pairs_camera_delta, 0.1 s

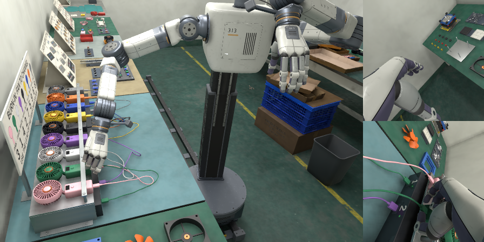R -317 174 992, -41 84 35, 29 48 -82, 11, tips 18 29 106, 17 65 108, 7 44 74, -10 41 63, -22 40 58. L 262 -115 747, -5 84 54, -4 -54 84, 96, tips 15 12 123, 21 -106 124, 4 -106 125, -13 -107 122, -28 -104 102. Base. Camera 791, 5 -84 -54

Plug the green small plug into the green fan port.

R: position x=+0 y=+0 z=+0 grip=+1 thumb thumb_x=+0 thumb_y=+0 thumb_z=+1 index index_x=+0 index_y=+0 index_z=+0 middle middle_x=+0 middle_y=+0 middle_z=+0 ring ring_x=+0 ring_y=+0 ring_z=+2 little little_x=+0 little_y=+0 little_z=+0 | L: position x=+0 y=+0 z=+0 | base forward=+0 left=+0 turn_left=+0.0
